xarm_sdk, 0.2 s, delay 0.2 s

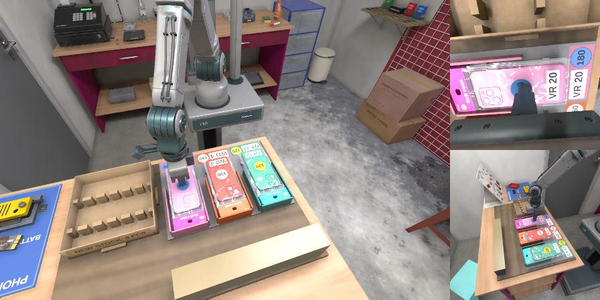R 503 -193 67, 1 0 -100, -100 -3 -1, 0. Base. Camera 899 -163 595, -67 18 -73, 26 96 -1
arm.set_servo_cartesian([503.4, -193.1, 66.7, -179.6, -0.1, -88.4])
arm.set_gripper_position(0)
base.move(0.0, 0.0, 0.0)

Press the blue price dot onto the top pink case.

arm.set_servo_cartesian([502.9, -192.5, 76.5, -179.9, 0.1, -88.4])
arm.set_gripper_position(1)
